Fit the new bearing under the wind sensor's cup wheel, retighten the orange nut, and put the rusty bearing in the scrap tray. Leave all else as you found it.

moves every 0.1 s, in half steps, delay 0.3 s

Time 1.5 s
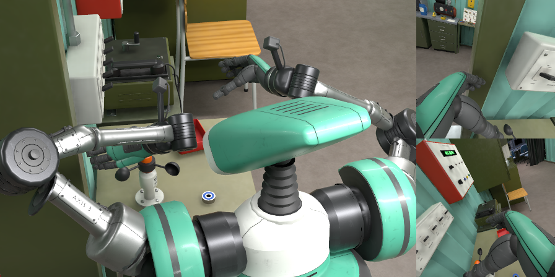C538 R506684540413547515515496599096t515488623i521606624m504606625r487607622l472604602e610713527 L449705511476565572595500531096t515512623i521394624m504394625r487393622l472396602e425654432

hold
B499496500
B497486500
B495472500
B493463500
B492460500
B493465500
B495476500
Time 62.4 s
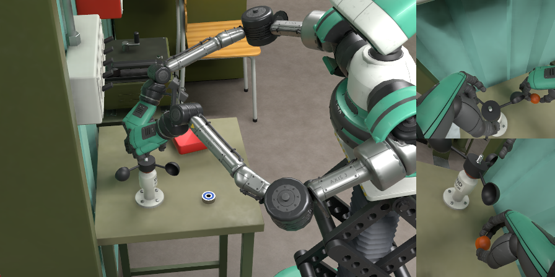C538 R450779595500600500438500421022t515528624i524565624m506566625r490543556l478542551e536709651 L456747557495591542599500511044t515494624i515413626m506456574r490460566l479461559e540721477

R501522498
R500516500
hold
R502506501t501516495i499494498
Rt501519494i499492498m500490496
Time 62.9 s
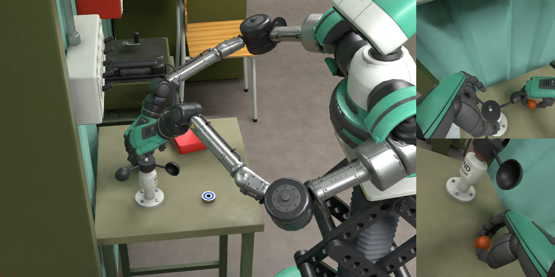C538 R450789595500600500438500422022t515528624i524565624m506566625r490543556l478542551e535714648 L456747557495591542599500511044t515494624i515413626m506456574r490460566l479461559e540721477

Rt501522493i498491498m500488496
Rt501519494i499492498m500490496 L500502500t500497500i500501499
R502502501t500507498i499497499m500496499 L498516499500498500500t500495500i500501500
R502500501t500499500i500501500m499500500 L498534499t500485500i500511500m500500498r500500498l500500499
Rt500499500i500502500m500501500 L497542500t500499500i500502500m499500500r500500499l501500500
Rt500499500i500502500m500502500 L497536500t500501500i500501500m500500501
Rt500498500i500503500m500503500 L500530500t500498500i500502500m500500501r500500501l500500501
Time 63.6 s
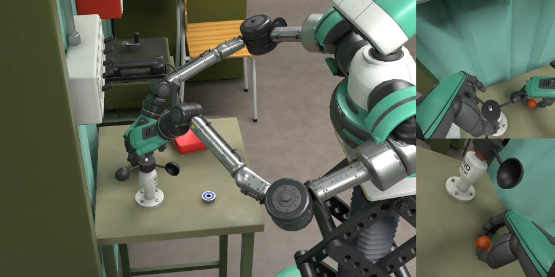C538 R450789595500600500438500422023t514527624i524564625m507566625r490543556l478542551e535714648 L456749557495591542599500512040t515490624i515414625m506456574r490460566l479461559e541723477

R500498500t500495500i500505500m500505500r500500501l500500501 L501524498t500492500i500509500e503504497
Rt500494500i500506500m500506500r500499504l500499504 L501516498t500497500i500504500
Rr500497505l500499503 Lt501484497i501516497m500500498r500500498l500500498
Ri500503500r500498506l501498505 Lt502469492i503530492m500500497r500500497
Rt501499500r500499503l500500503 Lt503459485i505539485m500500497r500500497l501500497
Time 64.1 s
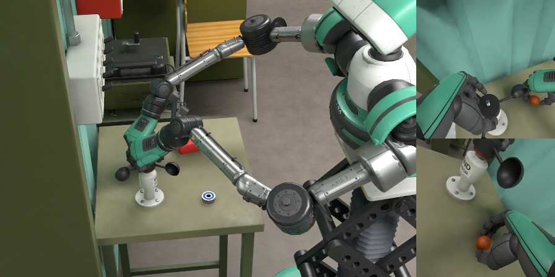C538 R450789595500600500438500422030t514524624i524569625m506570625r490543556l478542551e535714648 L456757557495591542599500512030t515484624i515422626m506456574r490460566l479461560e542725478

Rr500500502l500500503 Lm500500497r500500497l501499497
Rr500500502l500500502 Lt504458484i506540484m500500497r500500497
Lt505459485m500500497r500500497l501499498
Rr500500502 Lt504463487i504537487m500500497r500500497l500500498
Rr500500502l501500501 Lt503471492i505529492m500500497l500500498
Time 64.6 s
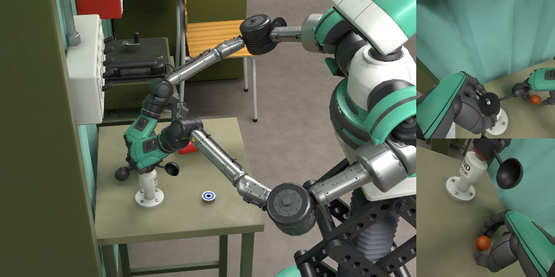C538 R450789595500600500438500422039t515520624i524574625m506574625r490540562l478540557e535714648 L456758557495591542599500512024t515480624i516426625m506456571r490460563l479461556e542725477

L500494500t501479495i501521495m500500497r500499497l500500498
L499482502t503486497i497514497m500500497l500499498
Rl500499501 L499462502t503490498i498510498m500500497r500499497l500499498
L499442502i500509499l500499498
R503492500t500498500i500503500m500502500 L503432497t501486498i501511498m500499498r499499499
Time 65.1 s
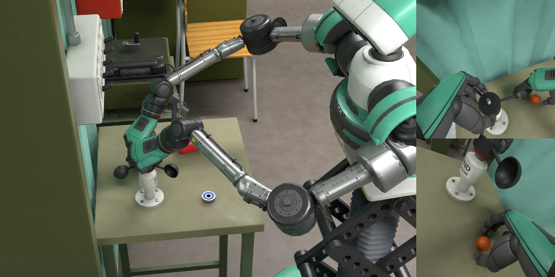C538 R450789595500600500438500422040t515520624i524574625m506574625r490540566l479540559e535714648 L456757557495591542599500512025t514481624i516425625m506456565r490459558l479460553e542724477

R503476500500502503500 L508438491t500481496i502518496m500499499r499498500
R502458494499502507500 L515454476t501474494i504526493m500499500
R506444481497504516500 L527476457t502470492i504530492
R509438463494508524500t500494500i500505500m500505500e521468534 L538490435t503467490i505532490e528504432
R516432442492512530500 L550496416t503464488i505535488e543506415
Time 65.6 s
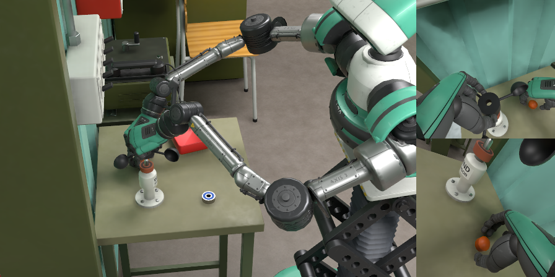C538 R450786595499600500437500422043t515518624i524576625m506576625r490540566l478539560e536712650 L457743556495591542599500512026t516481624i514425625m506455562r490458556l478458551e540720475

R518426425489514530500 L556494406t503465488e554504409
R520424417487516523500 L560496401t502467489i503533489e562504408
R517422417488518511500 L560498401t502470491i503530491e568500411
R513422418491520498500 L560498401t502473492i504527492e575494414
R511426421495518490500 L559496403t501477494i504523494e580486418
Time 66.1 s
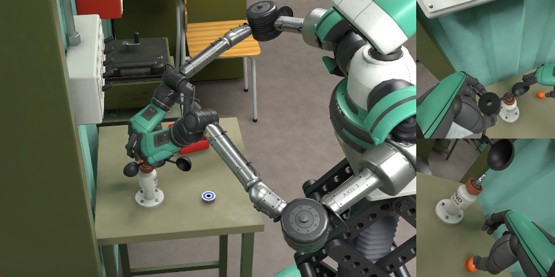C538 R452771585479598496433483427053t515513624i524581625m506581625r490540566l478539560e540706656 L466741540494591542599501512025t515480624i515425625m506455563r490457556l478458551e548721460

R508436430500514484500 L559496403t501480496i504520496e586478424
R508450443502510483500 L556498408t501482496i503518496e586474432
R503462457503506484500 L550496419501500498500t500482496
R504480471502504489500 L538498435t501481496i502519496
L527498454t501478495i502521495
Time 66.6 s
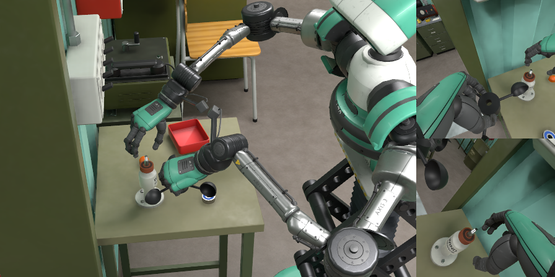C538 R456752563481598494422481440054t515512624i524581625m506581625r490540566l478539560e532704649 L483740513494591542599501512026t515481624i515425625m506455563r490457556l478458551e571717435

R501498498 L515498474t502482496i502518496
L508498488t501486498i501513498
hold
Lt501485497i502514497
hold
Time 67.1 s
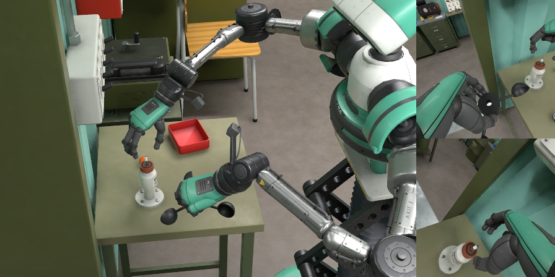C538 R456748558487599495420487442054t515512624i524581625m506581625r490540566l478539560e530703645 L490740500494590542599500512026t515481624i515425625m506455563r490457556l478458551e582713428

R500500500t500502500i500498500m500498500
R497514500501500496500t500506500l501500499 Lt501483497i501516497
R497528500504500490500t500501500m500499500l501500500 Lt502477494i502523494
R497542500506500484500 Lt502471492i503528492
R496544499507500483500t500498500 L500500500t503468490i504531490
